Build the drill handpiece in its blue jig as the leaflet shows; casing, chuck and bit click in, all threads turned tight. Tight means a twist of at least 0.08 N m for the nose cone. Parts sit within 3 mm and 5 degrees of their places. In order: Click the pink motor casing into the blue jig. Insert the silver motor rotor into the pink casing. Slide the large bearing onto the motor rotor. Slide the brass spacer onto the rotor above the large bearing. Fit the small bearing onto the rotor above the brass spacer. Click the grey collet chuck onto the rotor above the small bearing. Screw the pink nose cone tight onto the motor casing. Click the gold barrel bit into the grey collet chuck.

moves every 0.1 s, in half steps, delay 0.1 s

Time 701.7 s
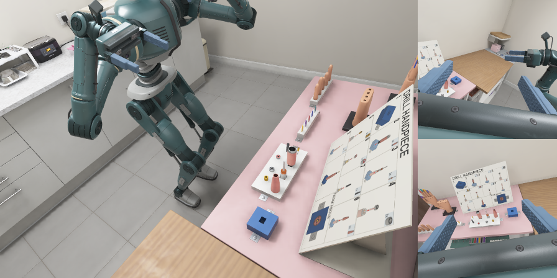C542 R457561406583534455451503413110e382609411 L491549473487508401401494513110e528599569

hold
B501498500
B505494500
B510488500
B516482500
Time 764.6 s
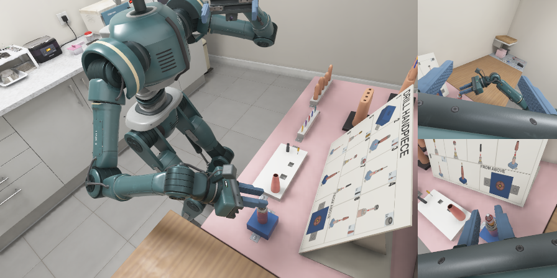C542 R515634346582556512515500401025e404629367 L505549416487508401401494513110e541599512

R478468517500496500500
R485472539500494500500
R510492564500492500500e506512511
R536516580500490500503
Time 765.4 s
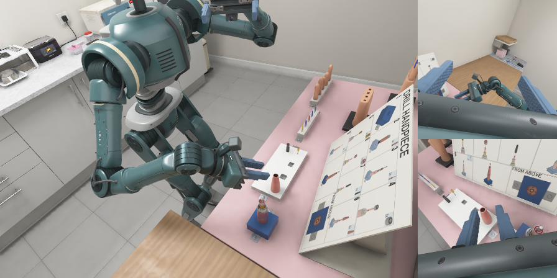C542 R519632368581555521525500403028e407633370 L505549416487508401401494513110e541599513

R546528586500492500500
R546530586500492500500
R546530588500490500503
R544528585501490498500
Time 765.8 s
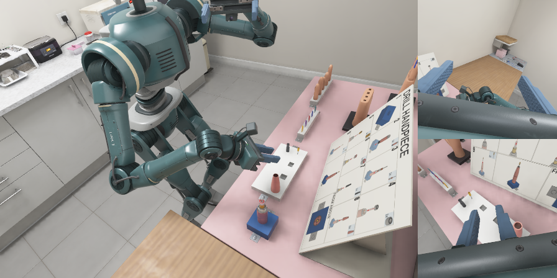C542 R530638388579555526531500405028e417638377 L505549416487508401401494513110e541599513

R540530581501490498500
R534528573500492500500
R524524554502492501500
R515518534
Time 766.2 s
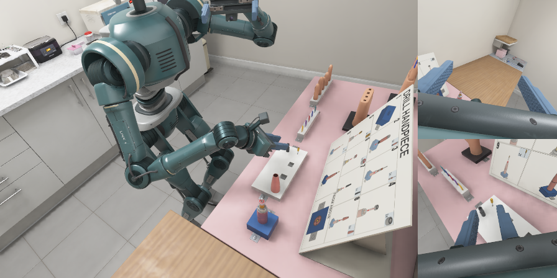C542 R539644405578555531538500407031e426642384 L505549416487508401401494513110e541599513

R505510515500498500500
hold
hold
hold
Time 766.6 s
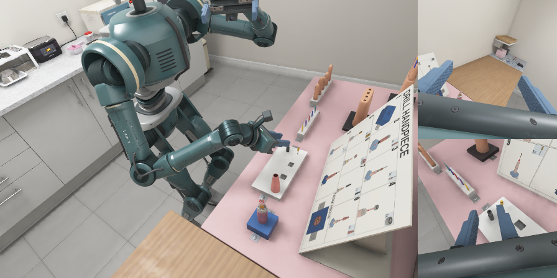C542 R540646410577555533540500408031e427643386 L505549416487508401401494513110e541599513

R509512504500500500495
R519522507500500500490e513506516
R521528508
R519526507
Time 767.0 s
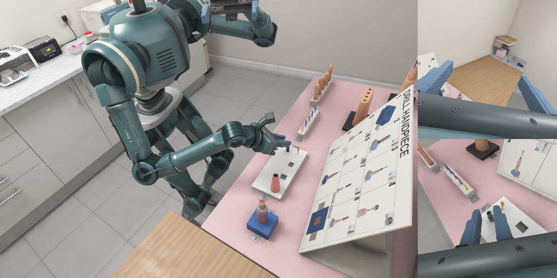C542 R543649411577555534540500408021e429643387 L505549416487508401401494513110e541599513

R513522505
R509516504
R504510501
hold
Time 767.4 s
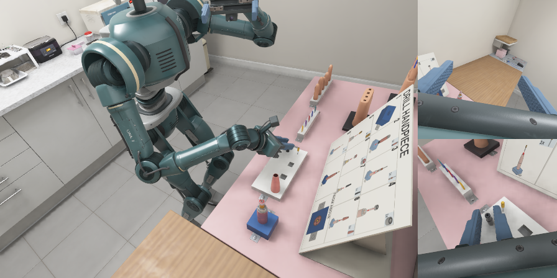C542 R546654412577555534540500408021e430644389 L505549416487508401401494513110e541599513

hold
R500500500500500500479
hold
hold
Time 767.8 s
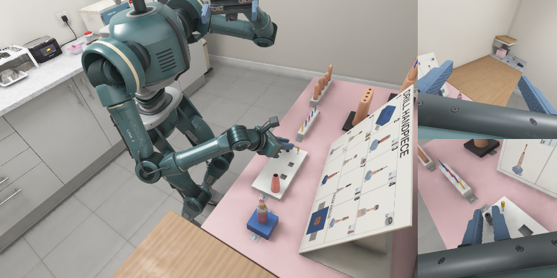C542 R546654412577555534540500408012e430644389 L505549416487508401401494513110e541599513

hold
R500498500
R499484497
R497466492
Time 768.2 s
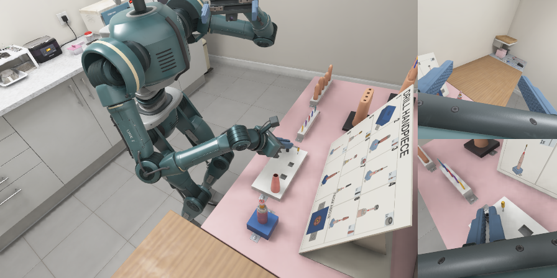C542 R546653412577555534540500408008e430644389 L505549416487508401401494513110e541599513

R485454466500504500500
R473452441500506500500
R463454422500508500500
R461456412500510500500e466484461
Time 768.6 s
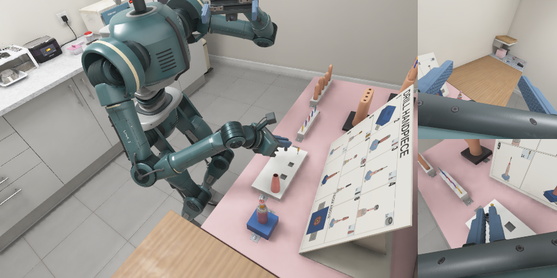C542 R541644403578555531537500407008e429642385 L505549416487508401401494513110e541599513

R460460410500510500500e465484463
R459462412500510500500e463480462
R458460409500510500500e463476462
R460460410500510500500
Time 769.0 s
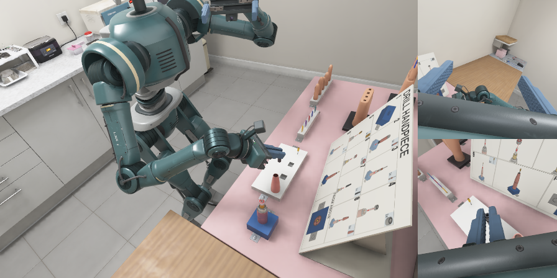C542 R532635383580555525530500405008e421638376 L505549416487508401401494513110e541599513

R460462410500512500500
R458462409500512500500
R457460411500510500500
R459462412500510500500
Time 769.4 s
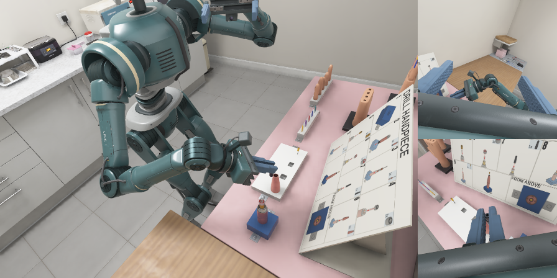C542 R523627363582555518522500402008e413632368 L505549416487508401401494513110e541599513

R464470420500510500500e479480481
R470482433500508500500
R481502459
R493518485
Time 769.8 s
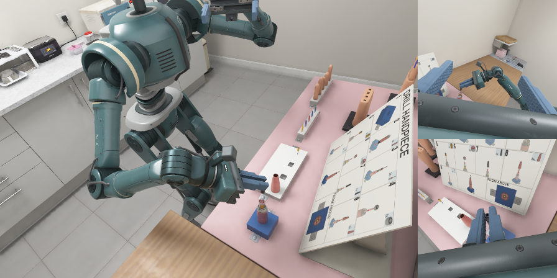C542 R516622347583555513516501401008e408627364 L505549416487508401401494513110e541599513

R499516497
R500506500500502500500
hold
hold
